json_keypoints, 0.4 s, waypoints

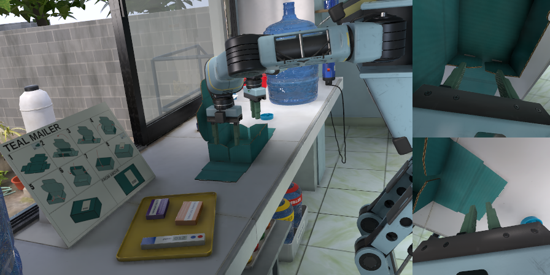R 531 -211 70, 0 1 -100, 69 -72 0, 21. L 537 134 80, 1 1 -100, -100 4 -1, 64. Base. Camera 62 1327 524, 40 -86 -31, -92 -38 -11
{"right": {"points": [530.9, -212.7, 189.5, 517.2, -196.8, 69.6, 545.5, -226.2, 69.4]}, "left": {"points": [535.4, 132.6, 199.8, 494.6, 135.3, 79.4, 578.6, 132.1, 80.2]}, "base": [0.0, 0.0, 0.000]}

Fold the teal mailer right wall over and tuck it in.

{"right": {"points": [532.3, -258.3, 174.7, 531.5, -247.4, 54.7, 533.6, -267.5, 54.6]}, "left": {"points": [536.5, 133.5, 190.9, 493.9, 136.2, 71.0, 578.4, 132.8, 70.7]}}
